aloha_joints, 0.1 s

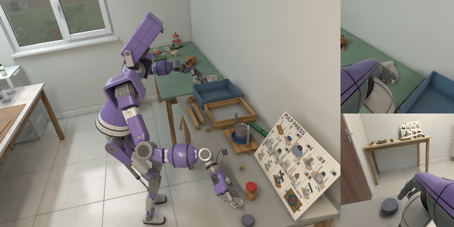R joints 39 41 0 76 -7 -64 116, 545 -597 77, 64 -16 -75, -20 -98 4, 47, tips 15 4 125, 15 89 125, 6 43 74, -10 40 66. L joints -5 56 27 111 28 -53 96, 455 519 142, 60 -22 -77, -35 -94 0, 96, tips 15 12 123, 21 -106 124, 4 -106 125, -13 -107 122. Torso joints 458. Base. Camera 396 -1320 998, -10 84 -54, 99 4 -12
[-0.086, 0.972, 0.478, 1.932, 0.496, -0.923, 1.675, 1.00, 0.015, 0.012, 0.123, 0.021, -0.106, 0.124, 0.004, -0.106, 0.125, -0.013, -0.107, 0.122, 0.677, 0.720, -0.008, 1.328, -0.120, -1.115, 2.023, 0.49, 0.015, 0.004, 0.125, 0.015, 0.089, 0.125, 0.006, 0.043, 0.074, -0.010, 0.040, 0.066, 0.458, 0.000, 0.000, 0.000]

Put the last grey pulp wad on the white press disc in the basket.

[-0.086, 0.972, 0.477, 1.931, 0.496, -0.923, 1.675, 1.00, 0.015, 0.012, 0.123, 0.021, -0.106, 0.124, 0.004, -0.106, 0.125, -0.013, -0.107, 0.122, 0.728, 0.717, 0.025, 1.166, -0.158, -1.020, 2.099, 0.49, 0.015, 0.004, 0.125, 0.015, 0.089, 0.125, 0.006, 0.043, 0.074, -0.010, 0.040, 0.066, 0.458, 0.000, 0.000, 0.000]
